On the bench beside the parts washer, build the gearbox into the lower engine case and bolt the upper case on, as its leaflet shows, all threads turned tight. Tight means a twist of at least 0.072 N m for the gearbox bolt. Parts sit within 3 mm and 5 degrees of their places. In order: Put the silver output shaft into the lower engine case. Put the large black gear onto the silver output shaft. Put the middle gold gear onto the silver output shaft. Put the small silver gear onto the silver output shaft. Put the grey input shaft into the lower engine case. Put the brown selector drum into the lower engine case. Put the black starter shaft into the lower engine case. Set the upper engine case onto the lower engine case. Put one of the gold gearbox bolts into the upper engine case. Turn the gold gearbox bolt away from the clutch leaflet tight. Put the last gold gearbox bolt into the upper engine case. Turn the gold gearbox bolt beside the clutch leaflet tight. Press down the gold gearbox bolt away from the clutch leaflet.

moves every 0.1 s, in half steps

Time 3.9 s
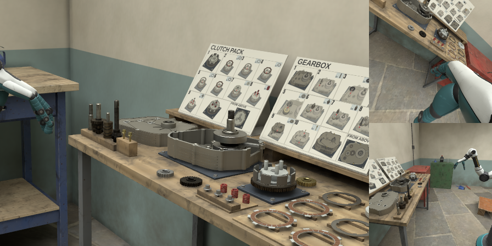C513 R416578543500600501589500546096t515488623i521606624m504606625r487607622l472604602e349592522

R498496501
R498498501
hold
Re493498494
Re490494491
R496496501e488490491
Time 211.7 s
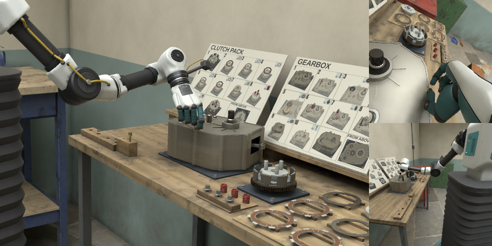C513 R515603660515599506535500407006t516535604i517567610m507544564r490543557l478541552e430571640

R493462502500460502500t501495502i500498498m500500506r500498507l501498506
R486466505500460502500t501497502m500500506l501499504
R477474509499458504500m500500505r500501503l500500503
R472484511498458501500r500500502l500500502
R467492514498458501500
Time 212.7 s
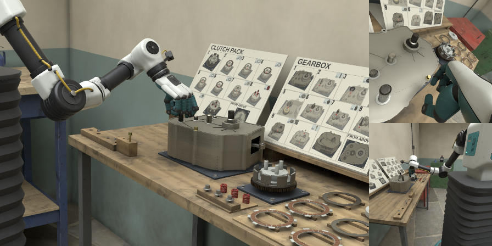C513 R503597666506599510588500453011t517529606i517566608m507544574r490540566l479539560e423576620

R464502520498458501500
R464500520496458501500
R464500520498460501500
R461500523498460501500
R461500523498460501500
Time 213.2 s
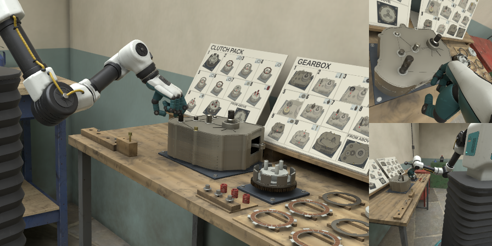C513 R495598670502600509599500484011t517529606i517566608m507544574r490540566l479539560e419577611

R461500523496460501500
R461500525496458501500
R458500526498458500500
R456496526498460500500
R454496525496460499500
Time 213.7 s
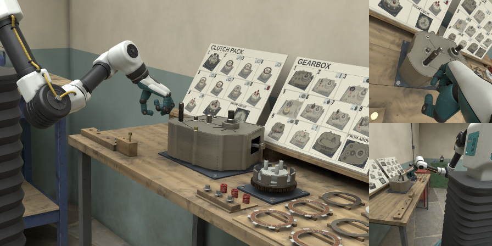C513 R484599676499600505597500523011t517529606i517566608m507544574r490540566l479539560e415578606

R454496527496460499500
R453498529496460499500
R452498533496458499500
R450502533496458499500
R450508533496460499500
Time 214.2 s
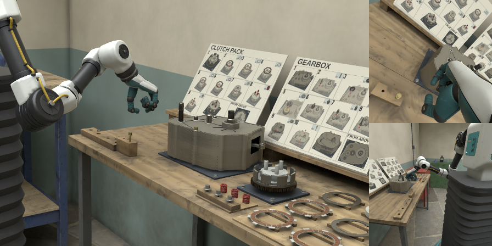C513 R472599683499600501583500556011t517529606i517566608m507544574r490540566l479539560e410581608

R455520530499460498500
R462532525499460498500
R475544516500464500500
R487548509500470500500
R495532503500482500500
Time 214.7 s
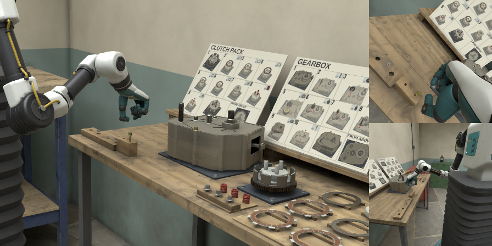C513 R464608688500600500560500580011t517529606i517566608m507544574r490540566l479539560e404583608

R498512501
hold
hold
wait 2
R499498504
R499498506
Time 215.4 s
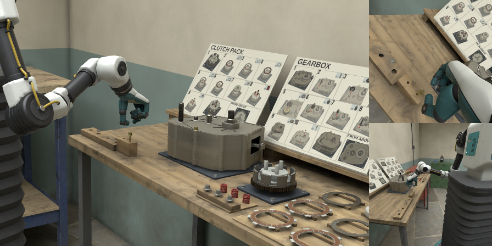C513 R464610688500600500558500581011t517529606i517566608m507544574r490540566l479539560e404583607

hold
hold
hold
R498502500500512500500
R496510499500526500500
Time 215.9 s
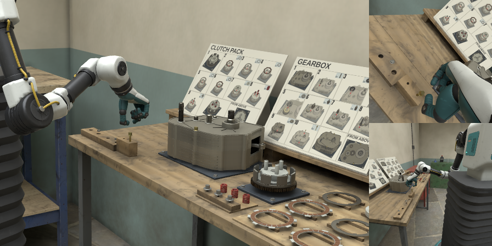C513 R464610689500600500560500580011t517529606i517566608m507544574r490540566l479539560e403584609

R496514501500534500500
R495514503500534500500
R498512501500534500500
R498514500498530500500
R498524500498520500500
